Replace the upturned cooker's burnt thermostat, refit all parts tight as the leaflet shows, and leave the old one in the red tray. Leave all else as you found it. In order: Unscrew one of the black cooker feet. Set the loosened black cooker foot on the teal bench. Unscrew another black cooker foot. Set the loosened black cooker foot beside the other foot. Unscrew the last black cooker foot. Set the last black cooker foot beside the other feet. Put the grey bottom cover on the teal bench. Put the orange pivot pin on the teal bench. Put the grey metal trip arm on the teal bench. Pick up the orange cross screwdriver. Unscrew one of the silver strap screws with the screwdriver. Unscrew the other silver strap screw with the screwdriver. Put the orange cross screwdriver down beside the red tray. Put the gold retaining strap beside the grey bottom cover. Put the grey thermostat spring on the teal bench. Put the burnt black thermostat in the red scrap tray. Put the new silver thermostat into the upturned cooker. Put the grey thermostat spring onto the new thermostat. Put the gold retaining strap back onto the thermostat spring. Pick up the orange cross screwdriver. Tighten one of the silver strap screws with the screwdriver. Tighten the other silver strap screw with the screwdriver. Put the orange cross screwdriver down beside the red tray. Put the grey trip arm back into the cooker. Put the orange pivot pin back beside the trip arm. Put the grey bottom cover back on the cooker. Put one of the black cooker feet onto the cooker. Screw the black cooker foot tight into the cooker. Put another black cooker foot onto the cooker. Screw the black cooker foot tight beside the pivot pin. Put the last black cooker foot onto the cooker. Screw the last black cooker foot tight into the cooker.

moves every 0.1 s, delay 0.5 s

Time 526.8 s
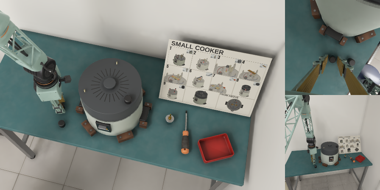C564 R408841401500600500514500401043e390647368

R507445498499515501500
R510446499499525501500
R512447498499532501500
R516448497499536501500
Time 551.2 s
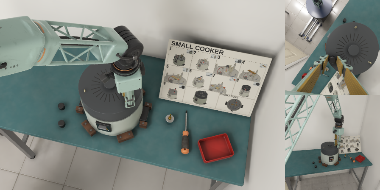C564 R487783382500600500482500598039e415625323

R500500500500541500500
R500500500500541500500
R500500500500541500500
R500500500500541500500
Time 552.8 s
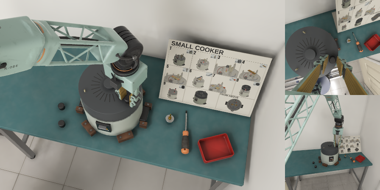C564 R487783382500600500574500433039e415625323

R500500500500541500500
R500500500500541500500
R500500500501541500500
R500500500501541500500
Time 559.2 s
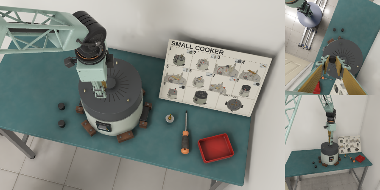C564 R461768383502600501503499600029e396610318

R447524503500526502500
R451530502500526502500
R454535502500527502500
R459541502501527502500
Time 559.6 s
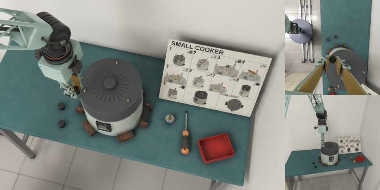C564 R436771384502600501541499591029e383604318

R463545502501527502500
R470549502501526501500
R474552502501526501500
R479555501501527501500
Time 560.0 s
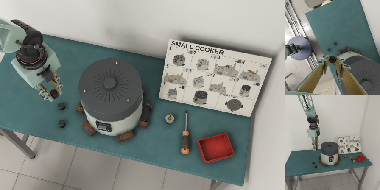C564 R415782385502600500573499568029e375604324

R484555501501527501500
R488557500501526501500
R491557500501525501500
R495555501501520500500
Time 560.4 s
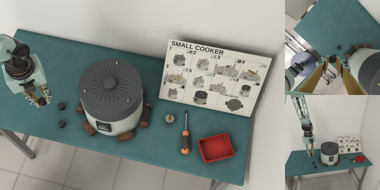C564 R400802386501600499594499534029e373611336

R498550500501514500500
R499537500501508500500
R500522500
R500508500501500499500
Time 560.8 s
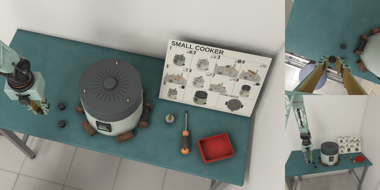C564 R393826386500600499600500495029e377626354

R500503500
hold
hold
R500503500501500500514
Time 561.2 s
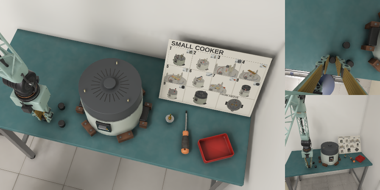C564 R392844386500600499597500477029e383642368

hold
hold
hold
hold
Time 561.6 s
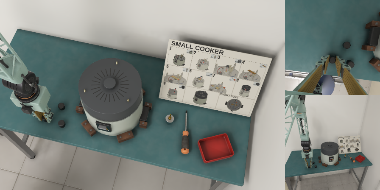C564 R392845386500600499597500477029e384644369

hold
R500486500
R500470500
R501455500
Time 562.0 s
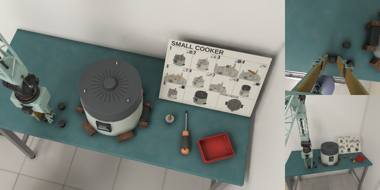C564 R392845386500600500597500477043e384644369

R502451500499500500523
R505448500
R507446501
R511447502
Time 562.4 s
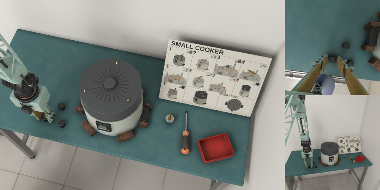C564 R392842387500600500597500477043e383643368

R514448503
R519450503
R523451504
R529454505
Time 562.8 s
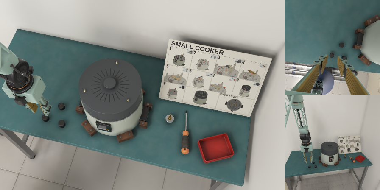C564 R394820386501600501597499477051e377626354

R534458506
R539463506
R543468507
R547473508
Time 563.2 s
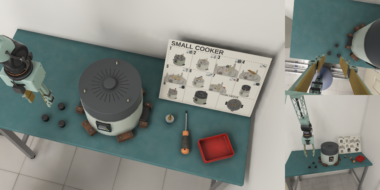C564 R400798387501600501597500477066e373612338

R550478509
R552484509
R553488509
R555493509
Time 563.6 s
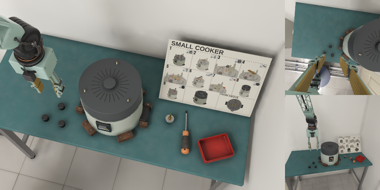C564 R415781390500600500597500477066e374606327

R555496509
R555501509
R552506509
R542515507
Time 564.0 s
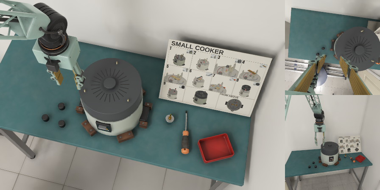C564 R436772393499600500597501477066e382607324

R528519504
R515514502
hold
hold
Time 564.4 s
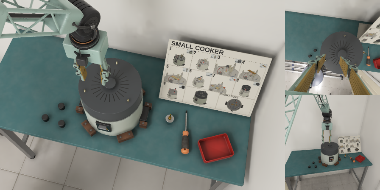C564 R458771397499600499597501477066e394614327

hold
R500501500
hold
hold
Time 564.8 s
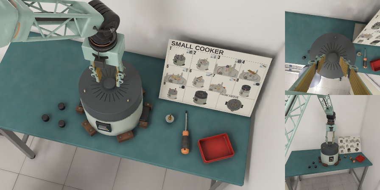C564 R469776399499600499597501477066e404622331

hold
R500504500
R500508500
R500511500
R500512500
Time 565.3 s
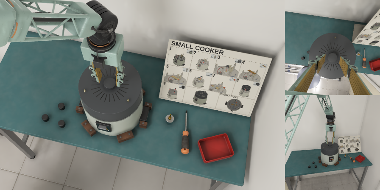C564 R469777399500600500597500477066e403621331

R500513500
R500513500
R500508500
hold
hold
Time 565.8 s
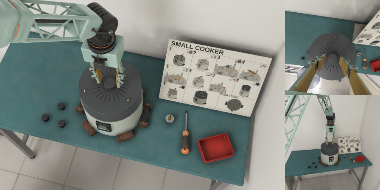C564 R469779399500600500597500477066e404622331

R500500500500500500460
R500500500500500500460
R500500500500500500460
hold
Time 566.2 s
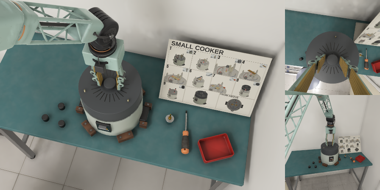C564 R469784399500600500597500477066e405625333

R500500500500500500460
R500500500500500500490
R500500500500500500490
R500500500500500500490
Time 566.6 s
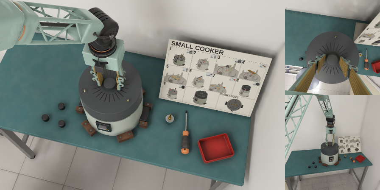C564 R469784399500600500597500477061e405625333

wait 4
R500491500
R500481500
R500469500
R500462500
R500456500
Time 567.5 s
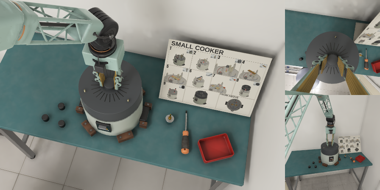C564 R469784399500600500597500477046e405624333

R498453501
R489457509
R478462518
R467475528
